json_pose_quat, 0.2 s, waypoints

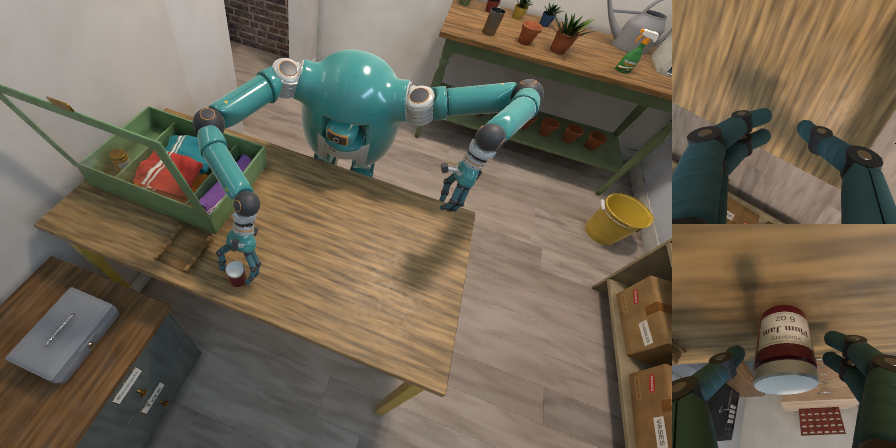R 692 -220 44, 49 -8 -87, 17 99 1, 78, tips 0 -48 145, 12 47 146, -12 47 146. L 391 363 223, 21 -17 -96, -96 -22 -17, 25, tips 0 22 146, 12 -20 147, -12 -21 146. Base. Camera 1131 89 1021, -58 -4 -81, -20 98 9
{"right": {"position": [0.692, -0.220, 0.044], "rotation": [0.255, 0.083, 0.963, -0.018], "gripper": 0.078, "thumb": [0.000, -0.048, 0.145], "index": [0.012, 0.047, 0.146], "middle": [-0.012, 0.047, 0.146]}, "left": {"position": [0.391, 0.363, 0.223], "rotation": [0.002, -0.768, 0.626, -0.137], "gripper": 0.025, "thumb": [0.000, 0.022, 0.146], "index": [0.012, -0.020, 0.147], "middle": [-0.012, -0.021, 0.146]}, "base": [0.000, 0.000, 0.000]}

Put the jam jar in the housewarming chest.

{"right": {"gripper": 0.068, "thumb": [0.000, -0.043, 0.145], "index": [0.012, 0.042, 0.146], "middle": [-0.012, 0.042, 0.146]}, "left": {"position": [0.392, 0.363, 0.223], "gripper": 0.026, "index": [0.012, -0.021, 0.146], "middle": [-0.012, -0.021, 0.147]}}
